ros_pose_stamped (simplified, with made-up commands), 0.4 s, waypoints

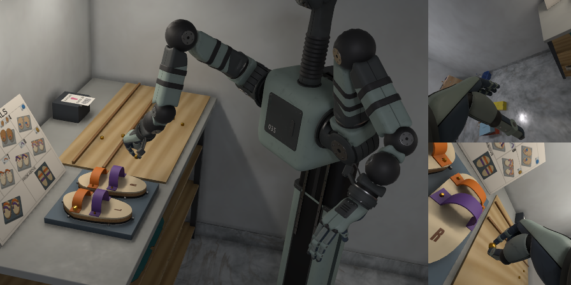R 392 -380 115, -30 -16 -94, 45 -89 0, 3, tips 13 27 104, 13 50 106, 6 37 56, -8 35 50. L 328 416 297, -1 -1 -100, -100 -1 1, 81, tips 13 10 103, 18 -89 104, 3 -90 105, -11 -90 102. Base. Camera 1121 1049 1051, -52 -71 -48, -83 54 9
right_pose: {position: {x: 0.3920, y: -0.3800, z: 0.1148}, orientation: {x: 0.958, y: 0.230, z: -0.165, w: 0.042}}
right_gripper: {position: 0.0031}
right_thumb: {thumb_x: 0.0129, thumb_y: 0.0275, thumb_z: 0.1045}
right_index: {index_x: 0.0130, index_y: 0.0500, index_z: 0.1060}
right_middle: {middle_x: 0.0055, middle_y: 0.0365, middle_z: 0.0558}
right_ring: {ring_x: -0.0082, ring_y: 0.0351, ring_z: 0.0500}
left_pose: {position: {x: 0.3276, y: 0.4163, z: 0.2966}, orientation: {x: 0.710, y: -0.704, z: 0.001, w: 0.006}}
left_gripper: {position: 0.0806}
left_thumb: {thumb_x: 0.0126, thumb_y: 0.0103, thumb_z: 0.1033}
left_index: {index_x: 0.0177, index_y: -0.0890, index_z: 0.1043}
left_middle: {middle_x: 0.0034, middle_y: -0.0895, middle_z: 0.1053}
left_ring: {ring_x: -0.0105, ring_y: -0.0901, ring_z: 0.1021}
base: {forward: 0.0000, left: 0.0000, turn_left: 0.000}

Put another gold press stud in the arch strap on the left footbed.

right_pose: {position: {x: 0.4841, y: -0.3113, z: 0.1383}, orientation: {x: 0.939, y: 0.298, z: -0.163, w: 0.054}}
right_gripper: {position: 0.0000}
right_thumb: {thumb_x: 0.0135, thumb_y: 0.0321, thumb_z: 0.1033}
right_index: {index_x: 0.0137, index_y: 0.0446, index_z: 0.1046}
right_middle: {middle_x: 0.0055, middle_y: 0.0364, middle_z: 0.0563}
right_ring: {ring_x: -0.0081, ring_y: 0.0344, ring_z: 0.0496}
left_pose: {position: {x: 0.3275, y: 0.4162, z: 0.2965}, orientation: {x: 0.710, y: -0.704, z: 0.001, w: 0.008}}
base: {forward: 0.0000, left: -0.0004, turn_left: 0.000}
